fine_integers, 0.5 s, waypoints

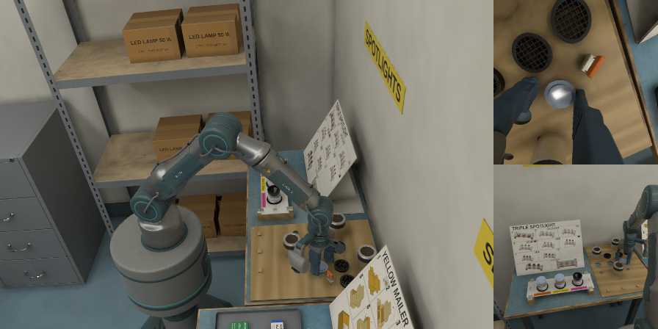R 552 -212 13, -8 -6 -100, -75 -66 10, 60. Base. Camera 389 -1159 1183, -2 80 -60, 99 -5 -10
55171,-21154,1284,27848,-12618,-756,6050,0,0,0

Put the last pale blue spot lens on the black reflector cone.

55187,-21138,1253,27849,-12618,-752,4286,-2,-63,-2
